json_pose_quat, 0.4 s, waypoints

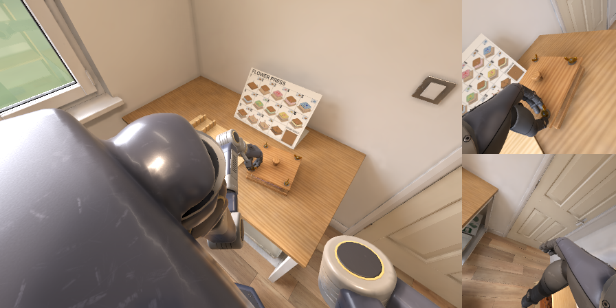R 421 -256 1135, 0 0 -100, 100 0 0, 96, tips 15 -12 123, 21 106 124, 4 106 125, -13 107 122, -28 104 102. L 427 451 887, -1 0 -100, -100 5 1, 15, tips 17 -31 125, 23 -63 126, 7 -60 125, -10 -40 66, -22 -39 59. Base. Head 58 50. Camera 74 67 1587, 34 54 -77, 85 -53 0
{"right": {"position": [0.421, -0.256, 1.135], "rotation": [0.000, -0.707, -0.707, 0.001], "gripper": 0.096, "thumb": [0.015, -0.012, 0.123], "index": [0.021, 0.106, 0.124], "middle": [0.004, 0.106, 0.125], "ring": [-0.013, 0.107, 0.122], "little": [-0.028, 0.104, 0.102]}, "left": {"position": [0.427, 0.451, 0.887], "rotation": [0.005, 0.687, -0.726, -0.002], "gripper": 0.015, "thumb": [0.017, -0.031, 0.125], "index": [0.023, -0.063, 0.126], "middle": [0.007, -0.060, 0.125], "ring": [-0.010, -0.040, 0.066], "little": [-0.022, -0.039, 0.059]}, "base": [0.000, 0.000, 0.000], "head": [1.010, 0.873]}

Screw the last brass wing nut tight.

{"right": {"position": [0.421, -0.256, 1.134]}, "left": {"position": [0.430, 0.448, 0.887], "rotation": [0.002, 0.287, -0.958, 0.000], "gripper": 0.000, "thumb": [0.016, -0.040, 0.122], "index": [0.024, -0.058, 0.124], "middle": [0.007, -0.056, 0.123], "ring": [-0.010, -0.040, 0.062], "little": [-0.021, -0.039, 0.056]}}
